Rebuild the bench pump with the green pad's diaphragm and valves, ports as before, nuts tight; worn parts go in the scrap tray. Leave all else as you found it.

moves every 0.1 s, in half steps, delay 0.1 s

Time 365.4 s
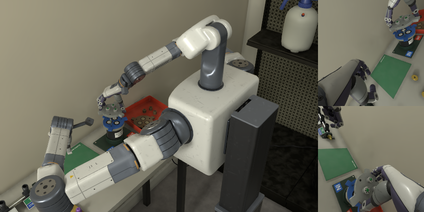C537 R447759585498600500401498517092t515493624i521599625m504599625r488593622l472595607e542692622 L408759523500600500543500410018t517476606i518430608m506456574r490460566l479461560e426706418

R500506500
R500508500
R500508500
R500508500
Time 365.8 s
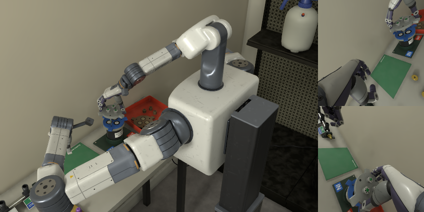C537 R447760585498600500402498517092t515493624i521599625m504599625r488593622l472595607e542693622 L408759523500600500543500410018t517476606i518430608m506456574r490460566l479461560e426706418

hold
hold
hold
R502512499
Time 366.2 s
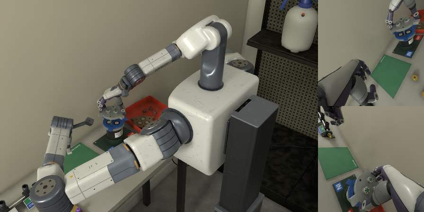C537 R447761585498600500402498517092t515493624i521599625m504599625r488593622l472595607e542694622 L408759523500600500543500410018t517476606i518430608m506456574r490460566l479461560e426706418

R502524499
R500532500t501522503i498482501
R500534500
R500532500
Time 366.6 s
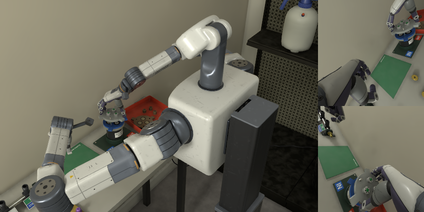C537 R447766585498600500402498517092t515492624i521599625m504599625r488593622l472595607e542696621 L408759523500600500543500410018t517476606i518430608m506456574r490460566l479461560e426706418

R500528500
R502520499e495506497
R502512499
R500506500
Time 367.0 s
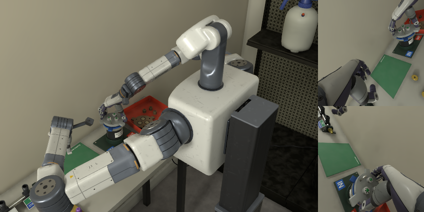C537 R447772585498600500402498517092t515492624i520598625m504599625r488593622l472595607e541700621 L408759523500600500543500410018t517476606i518430608m506456574r490460566l479461560e426706418

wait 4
Rt499522503i499483502m501494501
hold
hold
Lt500500501i499499502m500500501
Lt501505509i499492510m500499512
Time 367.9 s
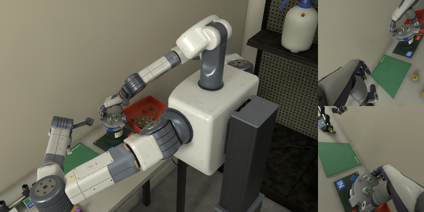C537 R447772585498600501402498517092t515492624i520598625m504599626r488593622l472595607e541700620 L408759523500600500543500410018t517476606i518430608m506456574r490460566l479461560e426706418

Lt500518516i501478516m499488533
Lt500529515i505473513m499459546
Lt500528507i505477505m501445536
Lt498519501i505489501m502451517
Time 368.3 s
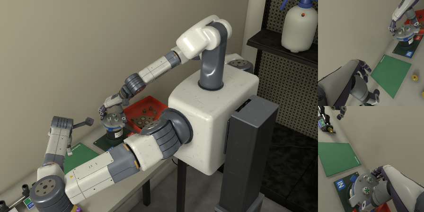C537 R447772585498600501402498517092t515492624i520598625m504599626r488593622l472595607e541700620 L408759523500600500543500410052t517493622i518408624m505444609r490460566l479461560e426706418

Li503493499m501473503
hold
hold
Rt500511502i500492501m500497500r500499500 L519502513500496500500t500485502i500512501m500511500
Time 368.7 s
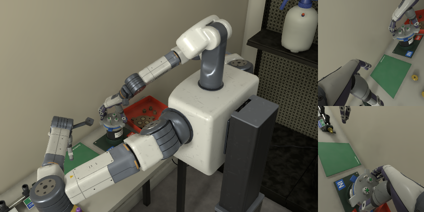C537 R447772585498600501402498517092t515492624i520598625m504599626r488593622l472595607e541700620 L408759523500600500543500410096t515512623i523395625m506394626r490460566l479461560e426706418

R501500502t500499500i500499500m500499500r500499500 L542506528500494500500t500484502
R501498502t500498499i500502500m500502500r500502500l500502499 L566510544500492500500t500486501i500511500m500511500
R503494500t500497499i500504500m500504500r500505500l500504498 L582512556500490500500t499491499i501509499m500511499e484534561
R502484499t500498499i500507499m500506500r500513500l500509496 L591512561500490500500t499491499i500510499m500511499
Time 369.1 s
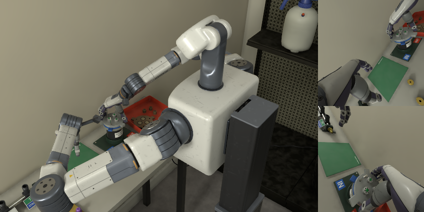C537 R447772585498600500402498517096t515489623i521600625m504600626r487593622l472595607e541700620 L416760528500600500546500411075t516497625i523408626m506405626r490460566l479461560e425710423

R500470500i500506499m500506500 L590512563500490500500t500489500i500511500m500512500
R498460501t500499500i500502500m500503500 L591514561500488500500t500488500i500513500m500512500
R503456503r500502499l500502499 L590514560500488500500i500505500m500511500
R513450512r500501499 L591512561500488500500t500498500i500505500m500505500e510546607
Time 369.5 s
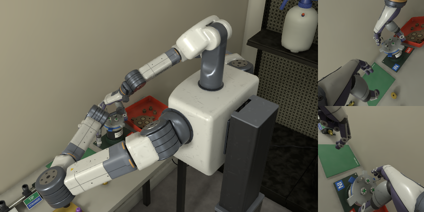C537 R447767585498600500402498517096t515488623i521607624m504606626r487606622l472602604e542697621 L436763541500600500554500416049t515484625i524421625m506420625r490460566l479461560e423720441

R528448526l500502499 L590512563498488501500t500498500i500503500m500503500e516542612
R547452544499502498500 L593512563498490501500t500497500e528544613
R565462558499504498500 L591514561500490500500t500498500e537540608
R574476569 L590514560500488500500t501493498i500504499m500504499r500500499l500500499e544534607
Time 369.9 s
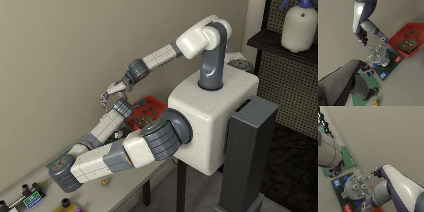C537 R453756590498600500402498518096t515488623i521606624m504606626r487606621l472604602e550690624 L455765555500600500561500420038t515480625i524427625m506426625r490460566l479461560e426730465

R576488572500504500500 L591512561500488500500t500501500i500500501m500501500r500500501l501500500e554532607
R579502572 L591512561500490500500t500502500i500499500r500500501l500500501e561528603
R581508573500504497500 L591514561500490500500m500498501l500500501e567522598
R579514575 L591514561500488500500e573518593
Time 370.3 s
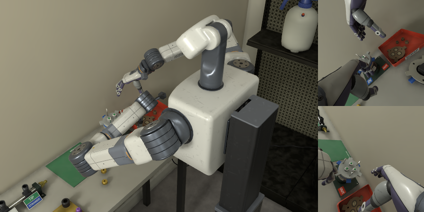C537 R469753605498600500402498520096t515488623i521606624m504606626r487607621l472604602e571688627 L475768568500600500567500426035t515478624i524428626m506428625r490460566l479461560e438737488

R579514572499502498500 L591512561500488500500e577508587
R579514572499504498500 L590514560500490500500e567484588
R576514572 L586516558500490500500e558464587
R567514564502504499500 L571526550500490500500e557476567
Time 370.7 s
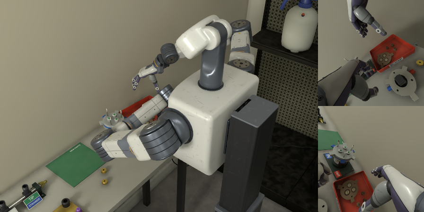C537 R486756621499600500403499523096t515488623i521606624m504606626r487607621l472604602e590688626 L495771581500600500573500432037t515479624i524427625m506427626r490460566l478461560e453738507

R557510554 L555534537502492499500e554498538
R541508539 L532536520e537512513
R526504525500502500500 L511530507e523520496
R512502511 L501518502e512518492
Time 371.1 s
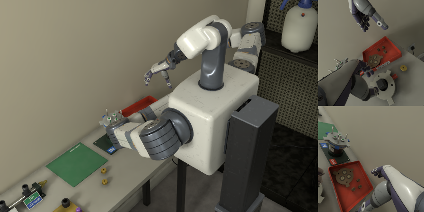C537 R499758633499600500403499524096t515488623i521606624m504606626r487607621l472604602e602688622 L507778589500600500577500436037t515479624i524427625m506427626r490460566l478461560e464736517

R503502503
L500502500500500500500
R500500500
hold
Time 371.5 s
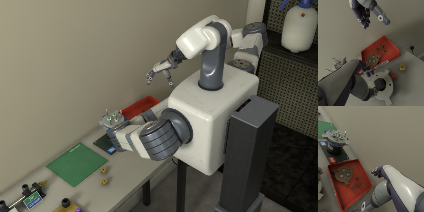C537 R501759635500600500403500525096t515488623i521606624m504606626r487607621l472604602e604688622 L507780590500600500577500436037t515479624i524427625m506427626r490460566l478461560e466738516

hold
hold
hold
L497516500
L497532500500498500500
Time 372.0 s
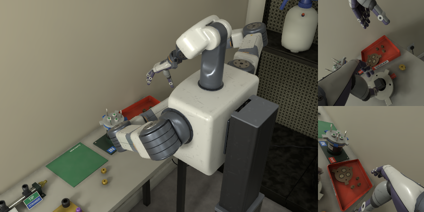C537 R501759634500600500403500525096t515488623i521606624m504606626r487607621l472604602e604688622 L507780590500600500577500436037t515479624i524427625m506427626r490460566l478461560e466738516

L499540498
L499538498
L499534498
L500526500
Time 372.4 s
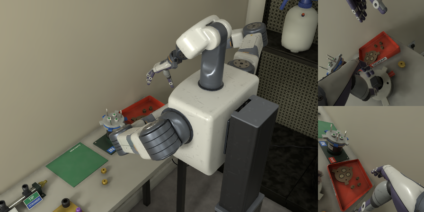C537 R501759634500600500403500525096t515488623i521606624m504606626r487607621l472604602e604688622 L507789589500600500577500437037t515479624i524427625m506427626r490460566l478461560e467741514

L500514500
hold
hold
Lt500495500i500504500m500506499
hold
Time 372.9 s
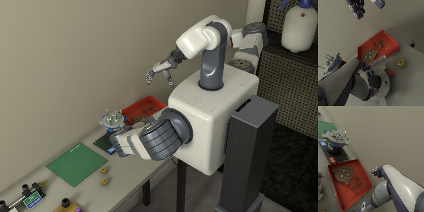C537 R501759634500600500403500525096t515488623i521606624m504606626r487607621l472604602e603688622 L507791589500600500577500437037t515479624i524427625m506427626r490460566l478461560e468742514

Lt500495500i500504500m500505500
Lt500496500i500504500m500504500
Lt500497500i500504500m500504500
Lt500501500i500504500m501500500
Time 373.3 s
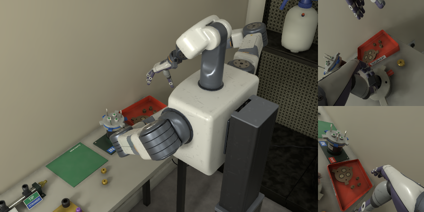C537 R501759634500600500403500525096t515488623i521606624m504606626r487607621l472604602e603688622 L507791589500600500577500437026t515474624i524433625m506433625r490460566l478461560e468742514

Lt500495499i500501500m500503499r500500499l500500499
Lt501482495i499507498m500508497r500500497l500500498
Lt503470489i498513496m499514494l501500497
Lt504468487i498515495m499516493r500500497
Lt504468487i498516495m499517493r500500497l501499497
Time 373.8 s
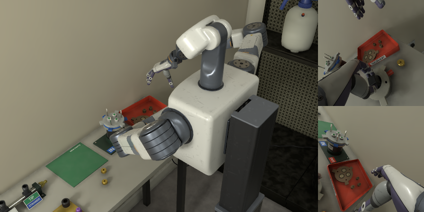C537 R501759634500600500403500525096t515488623i521606624m504606626r487607621l472604602e603688622 L507791589500600500577500437022t515472624i524434625m506434625r490460564l479461558e468742514

Lr500500497
Lr500500497l501499498
Lr500499497l500500498
hold
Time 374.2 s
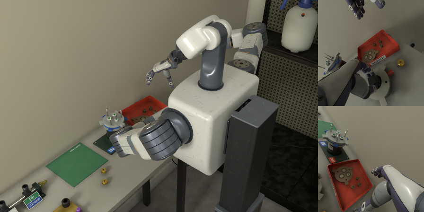C537 R501759634500600500403500525096t515488623i521606624m504606626r487607621l472604602e603688622 L507791589500600500577500437022t515471624i524434625m506435625r490460560l479460555e468742514

L500498500r500499497l500500498
L500482500
L497464500e492484509
L488448502r500499499l500499499e482478510
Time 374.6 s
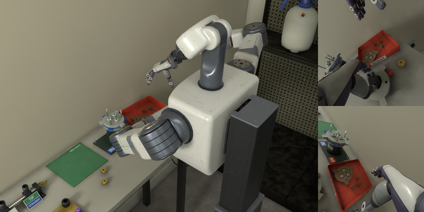C537 R501759635500600500403500525096t515488623i521606624m504606626r487607621l472604602e604688622 L507789589500600500577500437022t515471624i524434625m506434625r490459557l479460552e467742514

L476434499e474476506
L459426495e463474500
L442422497r500499499l500499499e445454500
L431424496e426426502
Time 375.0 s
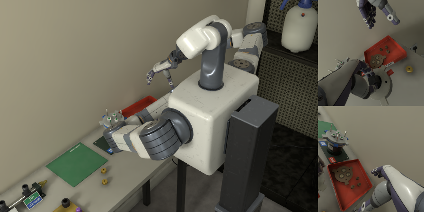C537 R501759635500600500403500525096t515488623i521606624m504606626r487607621l472604602e604688622 L500776589500600500577500437022t516471624i524434625m506435625r490458557l478459552e462737515

L425420495e418402502
L424420494e424406491
L423420492e437428478
L421422494
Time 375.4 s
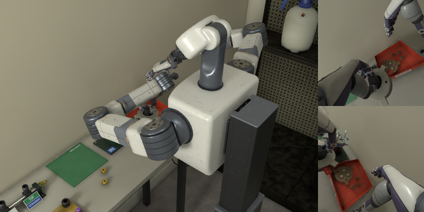C537 R500759635500600500403500525096t515488623i521606624m504606626r487607621l472604602e604689622 L484759588500600500577500437022t516471624i524434625m506435625r490457556l478458551e445719514

L420424495
L417430495
L410436493
L407458492e458470454
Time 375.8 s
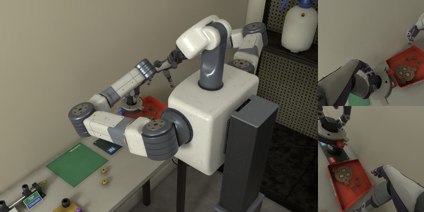C537 R500759635500600500403500525096t515488623i521606624m504606626r487607621l472604602e604688622 L466744587500600500577500437022t516471624i524434625m506435625r490457556l478458551e435710507

L407480492e463482450
L425508492e475500458
L452530496e487512472
L479538500e494514484
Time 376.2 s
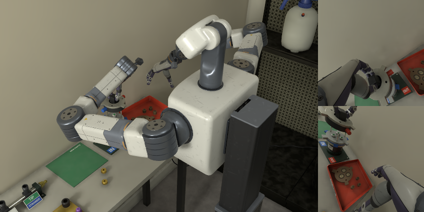C537 R500759634500600500403500525096t515488623i521606624m504606626r487607621l472604602e604688622 L448743585501600500577499437022t516471624i524434625m506435625r490457556l478458551e428706497

L496530501
L502514499
hold
hold
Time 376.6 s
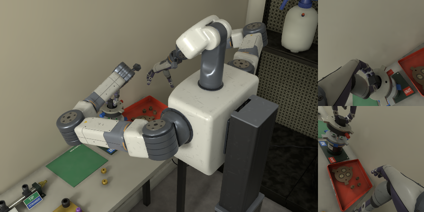C537 R501759635500600500403500525096t515488623i521606624m504606626r487607621l472604602e604688622 L447748585500600500577500437022t516471624i524434625m506435625r490457556l478458551e427709495

L500496500
L501496502500502500500
hold
L502496499
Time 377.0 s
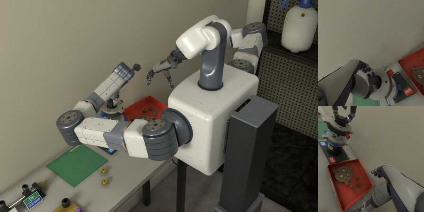C537 R500759635500600500403500525096t515488623i521606624m504606626r487607621l472604602e604688622 L447748585500600500577500436022t516471624i524434625m506435625r490457556l478458551e427709495

hold
Lt502469488
hold
hold
hold
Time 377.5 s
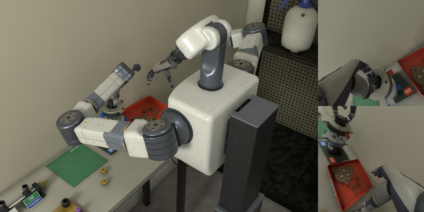C537 R500759635500600500403500525096t515488623i521606624m504606626r487607621l472604602e604688622 L447748585500600500577500436022t515472624i524434625m506435625r490457556l478458551e427709495

L499498498500502500500
L499500498
L500502497
L502502499
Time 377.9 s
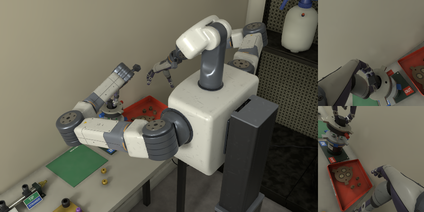C537 R500759635500600500403500525096t515488623i521606624m504606626r487607621l472604602e604688622 L446749585500600500576500435022t515472624i524434625m506435625r490457556l478458551e427709495

L500504500
L501504502
L502504499
L502504499
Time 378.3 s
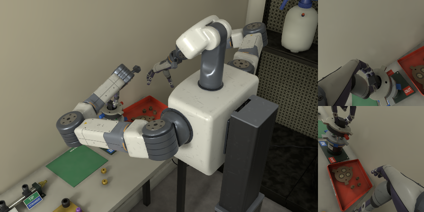C537 R500759635500600500403500525096t515488623i521606624m504606626r487607621l472604602e604688622 L446750585500600500576500435022t515472624i524435625m506435625r490457556l478458551e427710494

L500504500
L500502500
hold
hold
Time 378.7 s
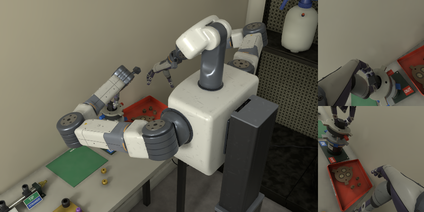C537 R500759635500600500403500525096t515488623i521606624m504606626r487607621l472604602e604688622 L446752585500600500576500435022t515472624i524435625m506435625r490457556l478458551e427711494

hold
hold
hold
L502494499
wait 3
L500508500
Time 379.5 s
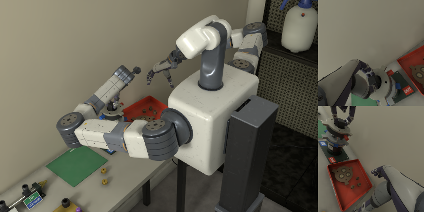C537 R500759635500600500403500525096t515488623i521606624m504606626r487607621l472604602e604688622 L447752585500600500576500435022t515472624i524435625m506435625r490457556l478458551e427711494

L500518500
L502518499
L502512499
L502514499
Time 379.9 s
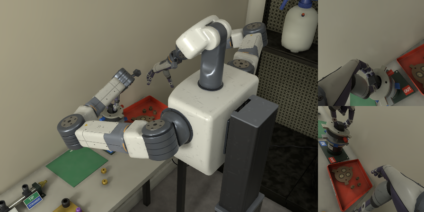C537 R500759635500600500403500525096t515488623i521606624m504606626r487607621l472604602e604689622 L446755585500600500576500435022t515472624i524435625m506435625r490457556l478458551e428712494

L500520500
L500518500
L502510499
L502502499t504469488
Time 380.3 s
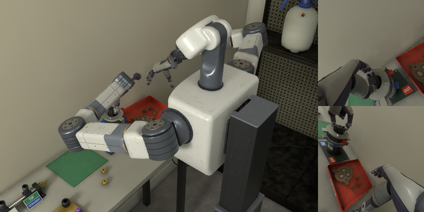C537 R500759635500600500403500525096t515488623i521606624m504606626r487607621l472604602e604689622 L446760585500600500576500435022t515472624i524435625m506435625r490457556l478458551e428715493

hold
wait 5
Rm500499500
Ri498500500m500483499r500492502l500499501
Ri496500500m500455485r500467497l501480507
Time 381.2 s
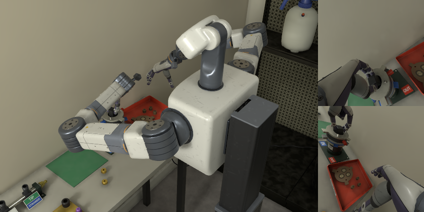C537 R501759635500600500403500525096t515488623i521606624m504605626r487606621l472604602e604688622 L447760585500600500576500435022t515472624i524435625m506435625r490457556l478458551e428715493

Ri495500500m501443461r502441474l505449499
Rm502460454r503446449l507438471
Rm502484465r506471454l506459452
Rm501497485r502494472l504487463
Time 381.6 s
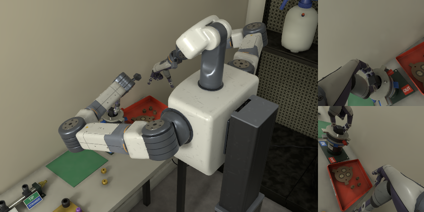C537 R501759635500600500403500525072t515488623i516604624m506545583r491542584l477542589e604688622 L447760585500600500576500435022t516472624i524435625m506435625r490457556l478458551e428715493

Rm500499495r499499490l501502484
Rr499500495l501501494
R494498490500498500500t500511501i500488501 L500502500t501484495i499508498m499508497
R483496470r500500499l500500498 L500500500t501500500i500501500m500501500
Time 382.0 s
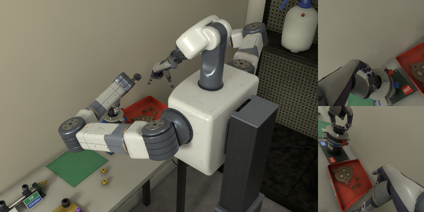C537 R500759634500600500403500525071t515488623i516604624m506544574r490540566l479539561e604688622 L447760585500600500576500435022t515472624i524435625m506435625r490457556l478458551e428715493

R468492446499496498500t500514500i500487500 Lt500502500i500498500m500498500
R455488425499492498500t500512500i500489500 L500498500t500504500i500496500m500496500
R448486413500490500500t500513500i500488500e446494517 L500490500t500507500i500493500m500493500r500501502l500501501
R444486409500492500500t500514500i500488500e438490516 L500476500m500494500r500503503l501502505
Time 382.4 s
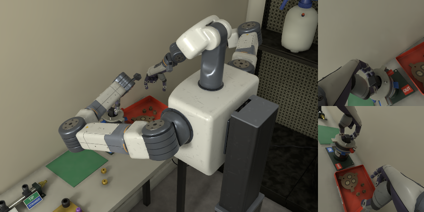C537 R493757622500600500402500521044t515506624i516586626m506544574r490540566l479539560e598688623 L447759585500600500576500435029t515475624i524431625m506431625r490457556l478458551e428715493

R445486410500492500500t500512500i500488500e432492516 L498464494500502500500t500503500i500497500m500497500r500502506l500501503
R445484408500492500500t500510500i500495500e424496512 L493458485r500501504l501502504
R445486408500492500500t500503500i500495500e418500509 L478462468500506500500r500500503l501502503
R442490407500492500500t500502500i499497500e414500507 L464480442500512500500r500500502
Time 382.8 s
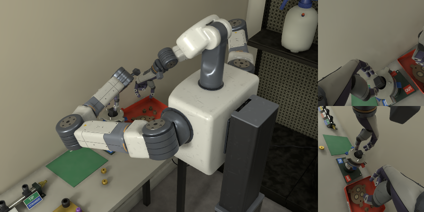C537 R481753602500600500401500515024t515520624i516574626m506543574r490540566l479539560e583687627 L446752583500600500575500434038t515480624i524427625m506427625r490460562l478461556e427712493

R444496409500490500500t500502500e409504501 L450496422500516500500r500500502l500500502
R442506407500490500500t500505499i500494499e402508496 L444510409500518500500r500500502
R446522409500492500500t500502500i500499500 L443516404500518500500r500500502l500500502
R448534413500492500500t500507499i501492498m500500499r500500499l500500499 L441516406500518500500r500500502e482490374
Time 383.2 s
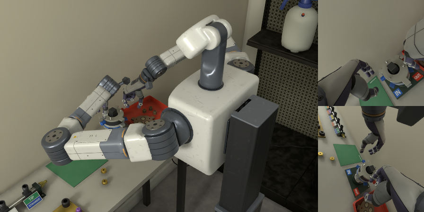C537 R469754582500600500400500508018t515523624i515569625m506543574r490540566l479539560e563688627 L435752565500600500567500426038t515480624i524427625m506427625r490460564l479461558e420710473

R451542418500492500500t500499500i500502500m501500500r500501500l501500500 L444516409500518500500l500500501e492482376
R451548421500492503500m500500501 L442516407500518500500
R453552419500492503500t500497501m500500501r500500501e418542465 L441516406499518498500
R453554419500492500500e417538458 L441518406499518498500
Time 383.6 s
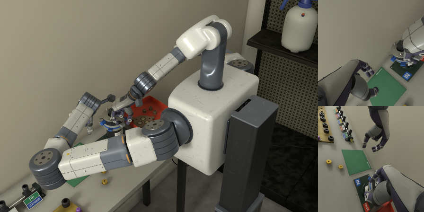C537 R458763564500600500400500502019t515523624i515570625m506543574r490541566l479539560e543695622 L422755545499600500556500417038t515480624i524427625m506427625r490460566l478461559e418707446

R451552421500490500500e423542453 L446516412500518500500
R451554421500490500500e426544447 L451514421500516500500
R454554424500492500500e435544445 L462510440500512500500
R455554425498492501500e438542440 L472506458500508500500
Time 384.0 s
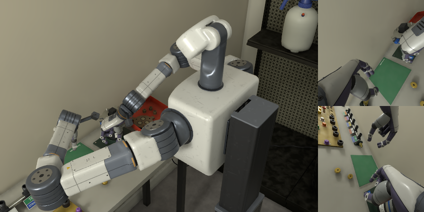C537 R447775547501600500400501495019t515523624i515571625m506543575r490540566l479539560e526704611 L411758527500600500546500411038t515480624i524427625m506427625r490460566l478461559e422703424

R460554434500494503500 L484504475500504500500
R469556448501496502500
R483550467500496500500
R493540485
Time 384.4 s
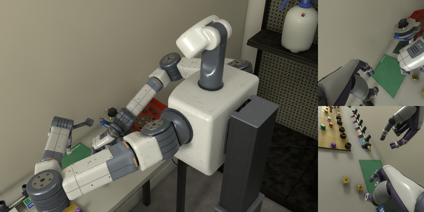C537 R439787534501600500400501491019t515523625i515571625m506543575r490540566l479539560e515713599 L408759522500600500543500410038t515480624i524427625m506427625r490460566l478461559e425701418

R497526497
R500512500
hold
hold
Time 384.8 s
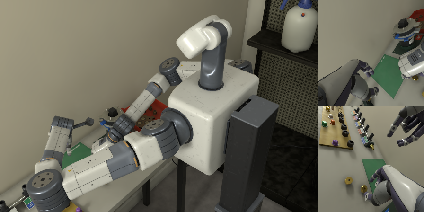C537 R439792533500600500400500490019t515523625i515571625m506543575r490540566l479539560e514717596 L408759523500600500543500410038t515480624i524427625m506427625r490460566l478461559e425701418

hold
hold
L500502500
hold
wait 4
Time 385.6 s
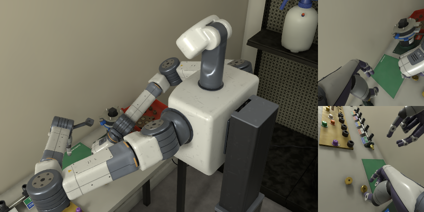C537 R439792533500600500400500490019t515523625i515571625m506543575r490540566l479539560e514717596 L408759523500600500543500410038t515480624i524427625m506427625r490460566l478461559e425701418

hold
R500512500
R500526500
R502532499e498512491
R500530500
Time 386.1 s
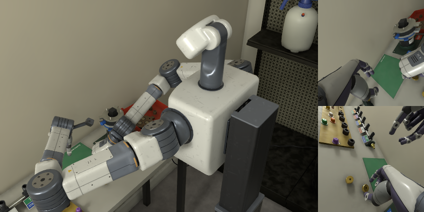C537 R439795532500600500400500490019t515523625i515571625m506543575r490540566l479539560e514719596 L408759523500600500543500410038t515480624i524427625m506427625r490460566l478461559e425701418

R500526500
R500520500
R500512500
hold
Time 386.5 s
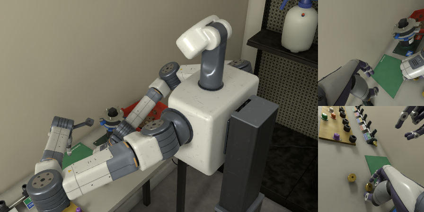C537 R439800532500600500400500490019t515523625i515571625m506543575r490540566l479539560e514722594 L408759523500600500543500410038t515480624i524427625m506427625r490460566l478461559e425701418

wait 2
Rt500506500i500496500
hold
Rt500506500
Rt500505500i500496500
